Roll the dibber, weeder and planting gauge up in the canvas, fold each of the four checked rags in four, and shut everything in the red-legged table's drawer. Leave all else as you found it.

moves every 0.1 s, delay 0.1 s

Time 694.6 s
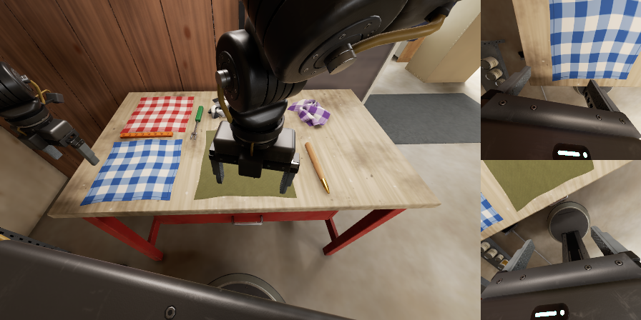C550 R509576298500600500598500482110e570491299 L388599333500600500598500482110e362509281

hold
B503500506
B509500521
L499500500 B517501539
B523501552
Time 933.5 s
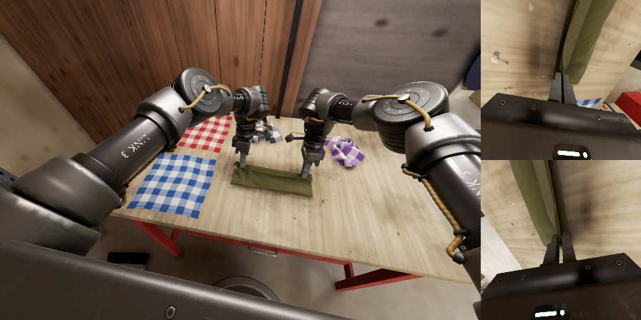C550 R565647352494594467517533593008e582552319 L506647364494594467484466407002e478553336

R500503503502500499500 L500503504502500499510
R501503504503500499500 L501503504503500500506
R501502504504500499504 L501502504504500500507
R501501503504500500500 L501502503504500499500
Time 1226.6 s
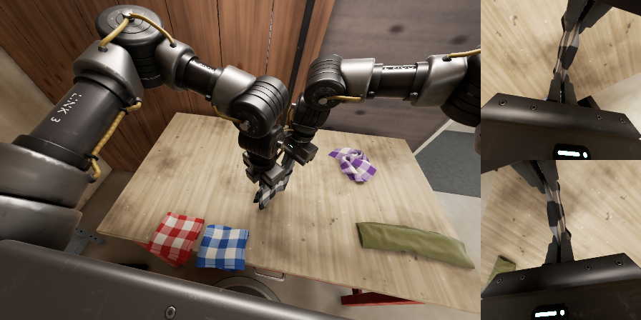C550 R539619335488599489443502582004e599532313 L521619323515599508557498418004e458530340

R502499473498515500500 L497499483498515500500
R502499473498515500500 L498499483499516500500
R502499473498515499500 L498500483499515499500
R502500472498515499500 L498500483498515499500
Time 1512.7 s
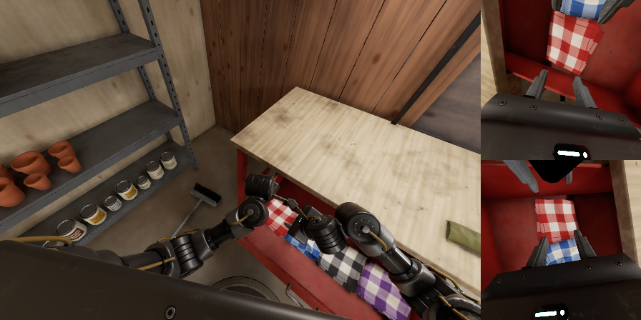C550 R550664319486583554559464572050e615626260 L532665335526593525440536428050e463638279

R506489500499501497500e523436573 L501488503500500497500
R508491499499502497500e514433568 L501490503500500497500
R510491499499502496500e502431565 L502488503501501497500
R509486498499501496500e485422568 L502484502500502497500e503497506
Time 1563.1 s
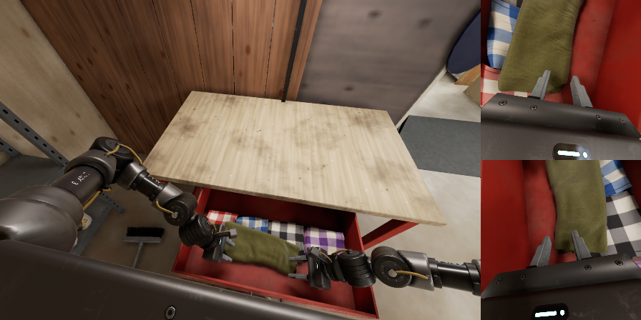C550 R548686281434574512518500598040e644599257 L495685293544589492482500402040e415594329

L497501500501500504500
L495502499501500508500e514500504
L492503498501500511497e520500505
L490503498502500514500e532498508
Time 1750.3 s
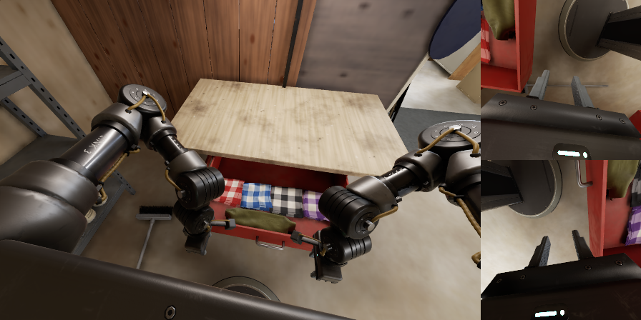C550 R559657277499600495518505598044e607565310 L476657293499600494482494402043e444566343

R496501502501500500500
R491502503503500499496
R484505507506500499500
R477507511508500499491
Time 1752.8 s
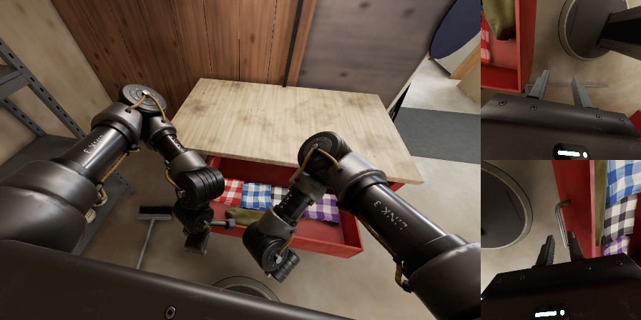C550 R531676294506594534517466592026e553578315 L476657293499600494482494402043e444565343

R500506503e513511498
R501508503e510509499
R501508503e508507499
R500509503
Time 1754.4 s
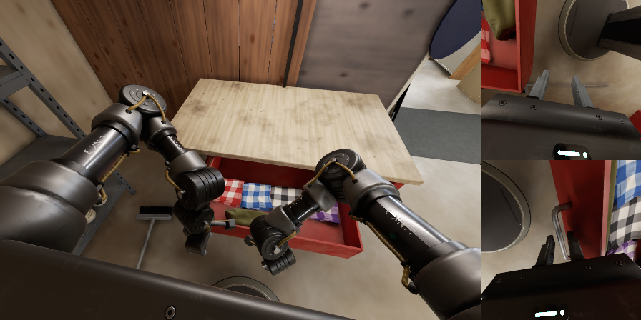C550 R532686298506594534517466592026e565588312 L476657293499600494482494402043e444566343

hold
hold
hold
hold
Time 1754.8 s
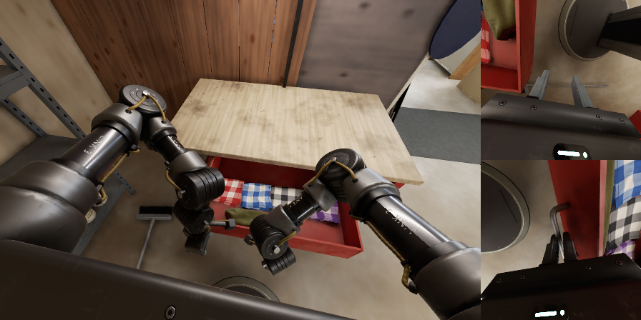C550 R532685298506594534517465592010e564588312 L476657292499600494482494402043e444566342

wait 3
R499501499
R500501500
R500501504500500500500
R501501508501500500500
R502501513502500499500
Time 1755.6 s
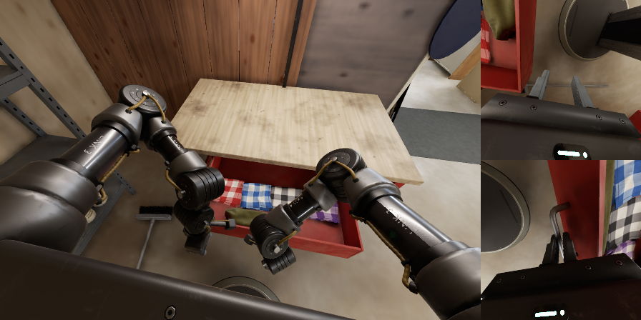C550 R532686299506594534517466592010e565588313 L476657293499600494482494402043e444566343

R503501518503500499500
R504501521
R504501523504500500500
R504501524505500499500e511501500
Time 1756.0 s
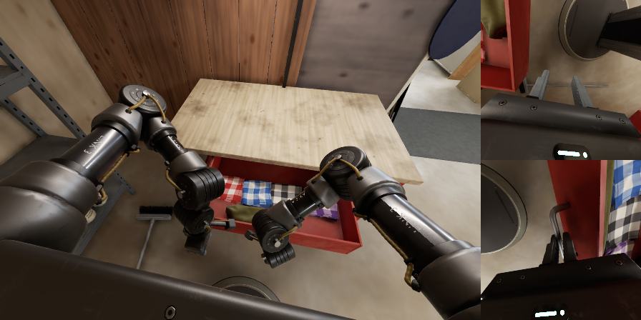C550 R533686304507593535517464592010e568586314 L476657293499600494482494402043e444566343

R504501526505500499500e515505498
R504501527505500499500e514503499
R504501527505500499500e515504498
R504501527506500499500e516506497
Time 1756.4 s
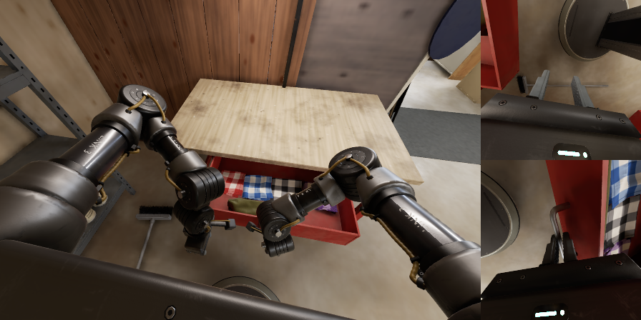C550 R535685313508591540516459590010e574587313 L475657293499600495482494402043e443566343

R504501527506500499500e513504498
R504500527506500499500e513504498
R504500528506500499500e514505497
R505500529507500499500e512504497
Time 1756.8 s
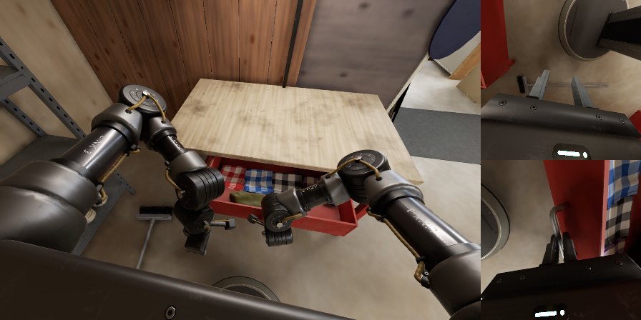C550 R537685322509589545516454587010e579589312 L476657293499600495482494402043e444566343

R504500528507500499500e506499500
R504500527507500499500e503495502
R504500527507500499500e502495502
R504500528507500499500e505499500
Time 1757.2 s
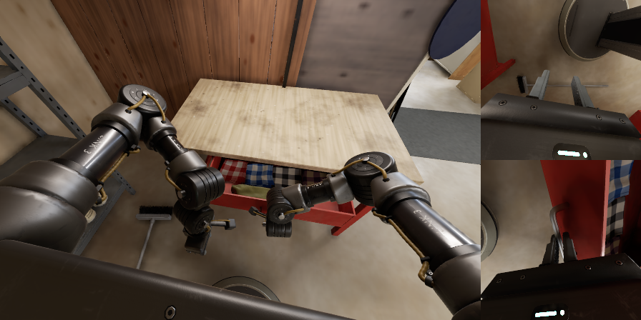C550 R538686332510585552515447583010e581588312 L476657293499600495482494402043e444566343

R504500528506500499500e508503498
R504500528506500499500
R504500527507500499500
R504500527507500499500
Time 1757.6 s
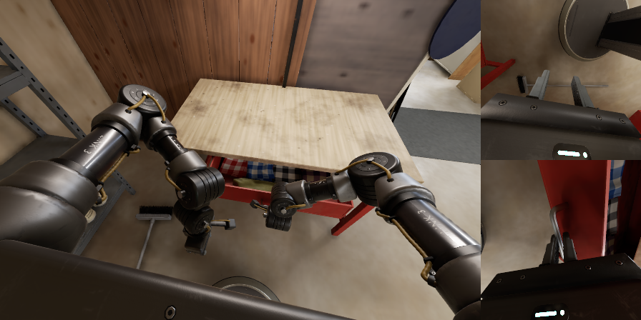C550 R540685342511581558514441579010e583588311 L475657293499600495482494402043e443566343

R504499527506500499500e501499500
R504499527506500499500e503501499
R504499526507500499500e501501499
R503499526507500499500e500502499
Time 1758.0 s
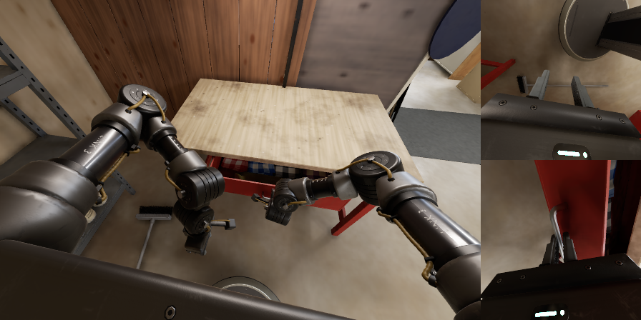C550 R542685351512576564514435575010e584588311 L475657293499600494482494402043e444566343

R503499526507500499500e500503499
R503499526507500499500e498502500
R503499526507500499500e497501500
R503499525506500499500e498503499
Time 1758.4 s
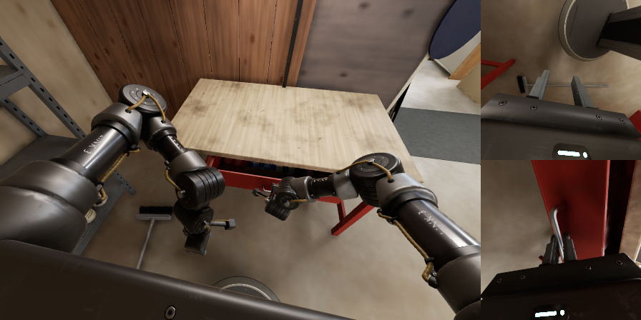C550 R543685360513570570513429569010e584589311 L475657293499600495482494402043e444565343

R503499523505500499500e498503499
R502499521505500499500e497502499
R502499519e497503499
R502499517504500499500e497502499
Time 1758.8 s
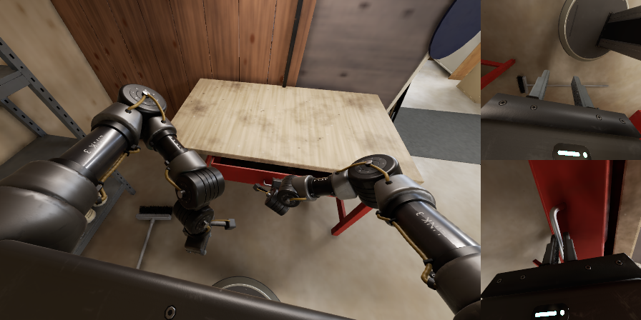C550 R545685367514566574512425565010e584591310 L475657293499600494482494402043e444566343

R501499517e497502500
R501499517503500500500e496501500
R501499517503499500500
R501499516503499500500
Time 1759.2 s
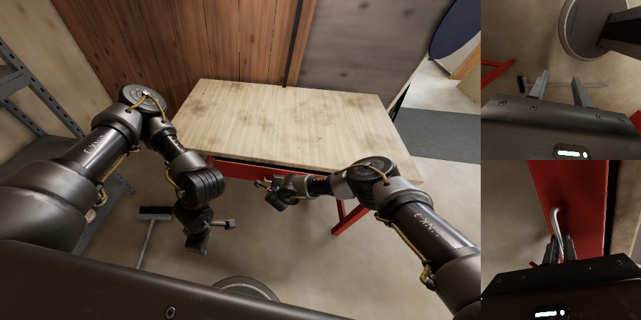C550 R546685373514564575512423563010e583591310 L475657293499600494482494402043e444566343

R501499514e497503500
R500499511502500500500e500505498
R500499509e501505498
R499499506502500500500e499502499
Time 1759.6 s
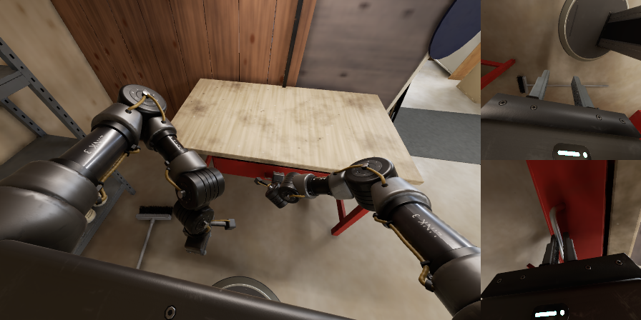C550 R546685376514563576511422562010e583593309 L475657293499600494482494402043e444566343

Re498500500
R499499504
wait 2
R499499505
R499499506
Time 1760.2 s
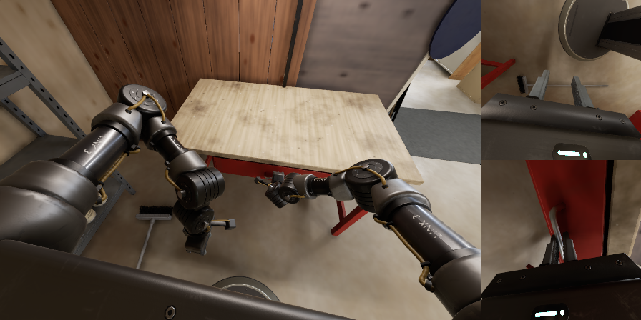C550 R547685376514562577511422561010e583593309 L475657293499600494482494402043e444566343

R500499508
R500500509
R500500510
R500500510
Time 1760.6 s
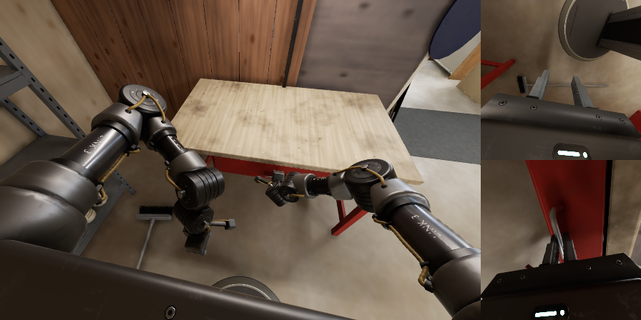C550 R547685378514562577511422561010e582593309 L475657293499600494482494402043e444566343

R500500509
R500500509
R500500508
R500500507
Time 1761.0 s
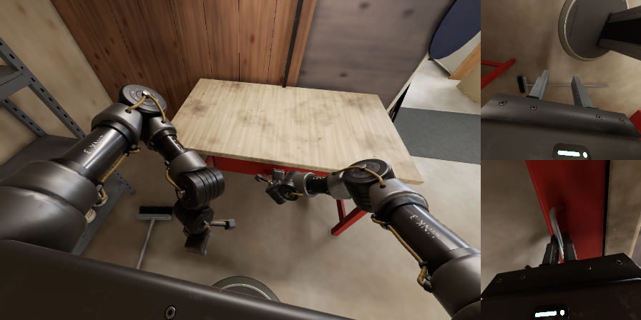C550 R547685381514562577511422561010e582593309 L476657293499600494482494402043e444566343

hold
R499500505
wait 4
R499500505
R499500507
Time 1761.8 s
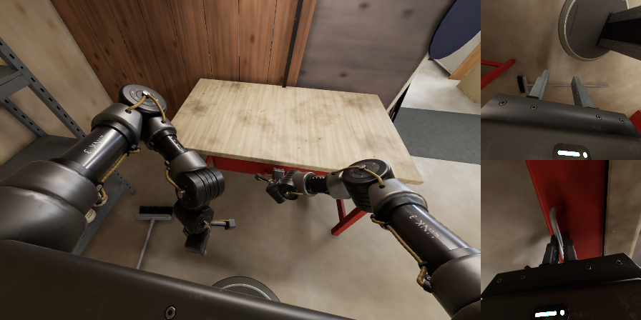C550 R547685381514562577511422561010e581593309 L475657293499600494482494402043e444566343

R500500507
R499500507
hold
hold
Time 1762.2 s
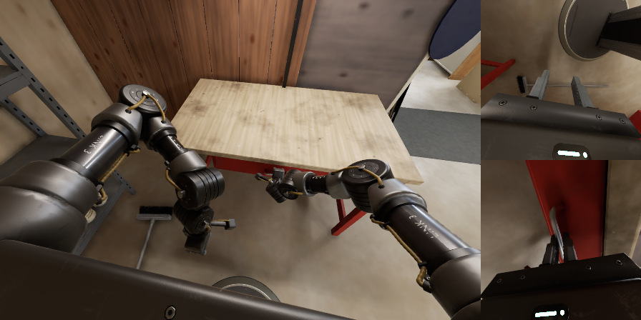C550 R548685382514562577511422561010e581593310 L476657293499600495482494402043e444566343

R500500507
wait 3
R500500506
R500500505
R500501504501500500506
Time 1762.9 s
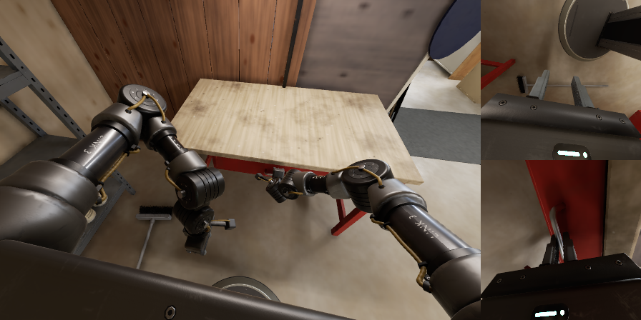C550 R548685382514562577511422561010e581593309 L476657293499600494482494402043e444566343

R500501503
R500501502501499500510
R500501502500499500505
R500500500500500500503
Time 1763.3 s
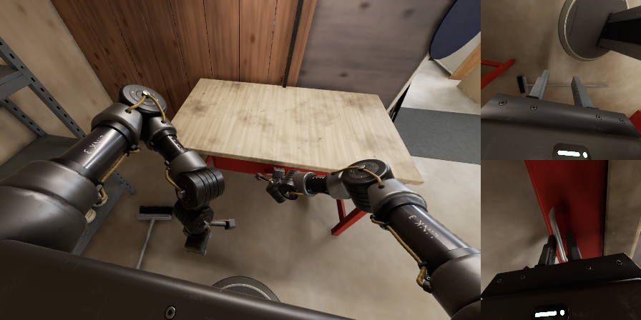C550 R548685382514562577511421561016e581593309 L476657292499600494482494402043e444566342

R500499499
R499499498500500500509
R499497496
R499495494
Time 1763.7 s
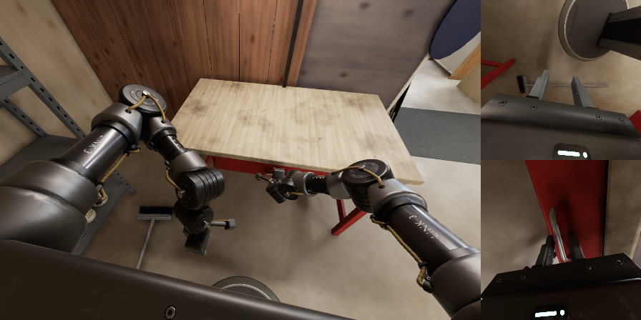C550 R547685381514562577511421561026e582593309 L476657293499600494482494402043e444566343

R499494491
R499493489
R498491489
R498490489
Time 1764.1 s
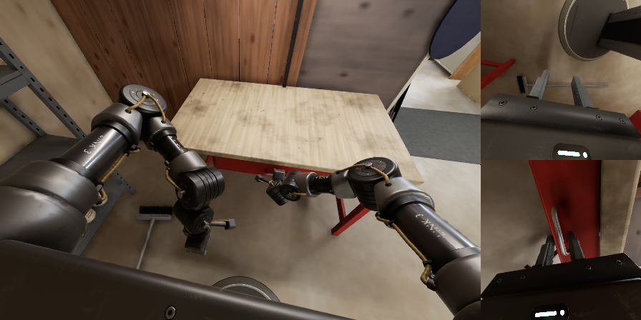C550 R547682377514562577511421561026e585591309 L476657293499600494482494402043e444566343

R499490487499500500500
R502490485497500500505
R504488480495500501500
R508487476493500501508e524494496
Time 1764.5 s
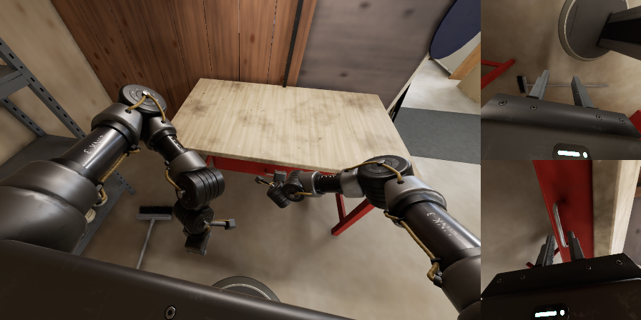C550 R547677370514565575511424564031e592589309 L476657293499600494482494402043e444566342

R509486473492500502500e526495494
R509485473491500502504e526498492
R510485472491500502500e524500490
R511486472491500501503
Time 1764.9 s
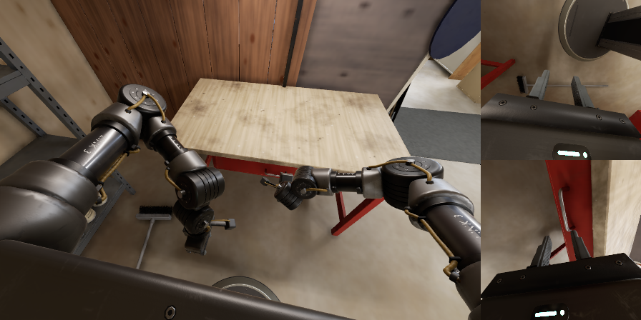C550 R551671359512573567513432572038e602587306 L476657293499600494482494402043e444565343

R512487471490500501500
R513488471489501502503
R515489471488501502500
R517490471487500502503e515487498
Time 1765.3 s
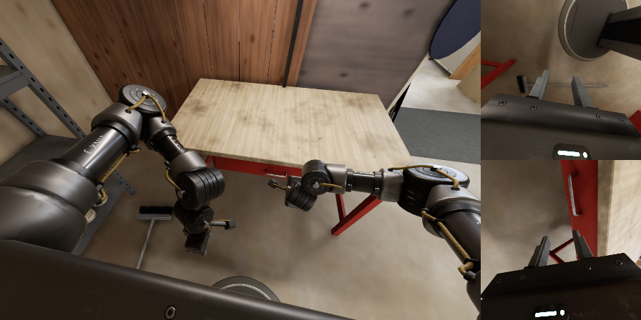C550 R556666347510583555515444581044e610588302 L476657293499600494482494402043e444566343

R518491471487500502500e515477502
R518491471487501502500e514469505
R517492471487501502500e513465505
R516492473487500502503e512465503
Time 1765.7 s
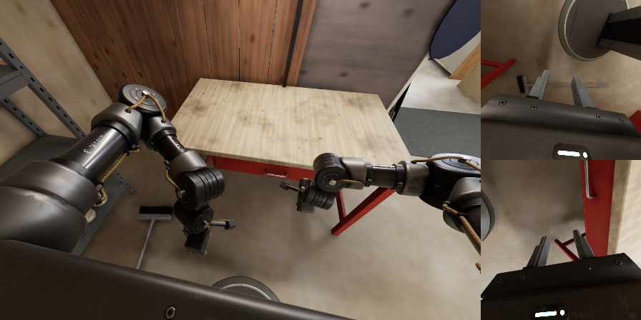C550 R563661336507591540516459590047e616576303 L476657293499600494482494402043e444565343

R513494478489500501500e511477500
R509496485493500501500e506488498
hold
R501499498
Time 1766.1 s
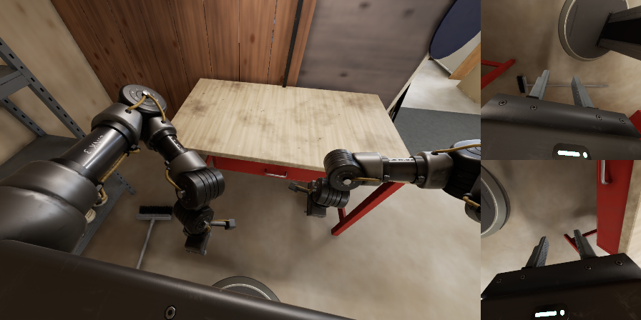C550 R567660329505595531517468593050e619570303 L475657293499600494482494402043e444566343

R500500499499500500500
hold
hold
hold
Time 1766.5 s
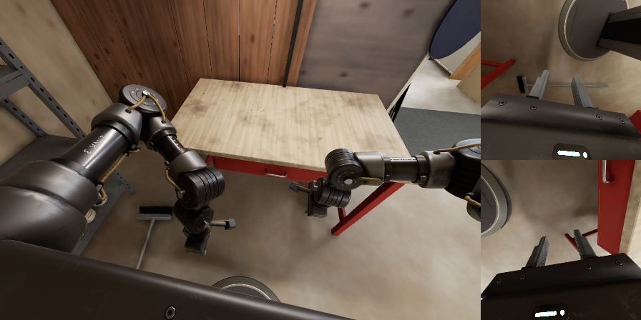C550 R568660329505595530517469594050e620570303 L476657293499600494482494402043e444566343

hold
hold
hold
hold
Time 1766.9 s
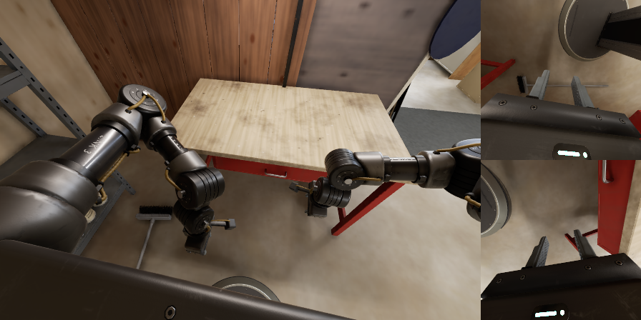C550 R567660329505595530517469594050e620570303 L476657293499600494482494402043e444566342

hold
hold
hold
hold
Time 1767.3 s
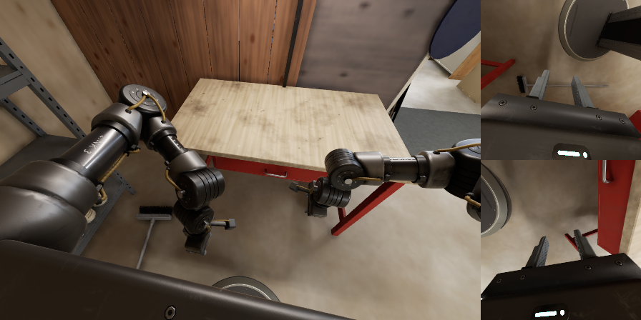C550 R567660329505595530517469594050e620570303 L476657293499600494482494402043e444566343

done
